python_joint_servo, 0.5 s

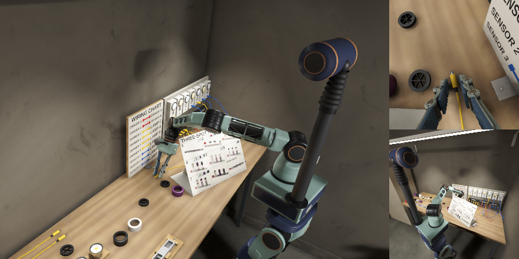R joints -34 80 -49 66 84 73 -128, 624 222 24, -7 43 -90, 99 14 -1, 25. Torso joints 425. Base. Camera -348 1144 1036, 56 -68 -48, -73 -67 10
arm.servo_j([-0.590, 1.389, -0.855, 1.155, 1.464, 1.282, -2.228])
arm.gripper.move(0.025)
torso.move(0.425)
base.move(0.000, 0.000, 0.000)

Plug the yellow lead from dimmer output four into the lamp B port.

arm.servo_j([-0.589, 1.389, -0.850, 1.160, 1.468, 1.274, -2.229])
arm.gripper.move(0.016)
